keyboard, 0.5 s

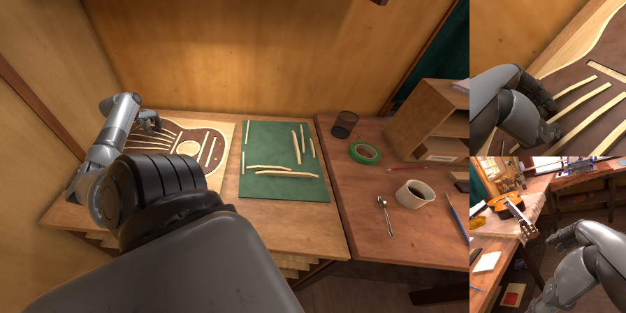R 521 232 -287, 14 65 75, 98 3 -21, 96, tips 17 -13 122, 29 106 123, 6 107 125, -18 107 121. L -363 571 670, 2 100 5, -37 5 -93, 19, tips 17 -27 123, 25 -63 125, 6 -62 125, -13 -40 64. Base. Head 62 48. Camera 1477, 0 75 67, 100 0 0

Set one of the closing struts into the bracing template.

L> d62 r28 s25 e8 x4 thumb 0 -4 0 ring 0 0 1
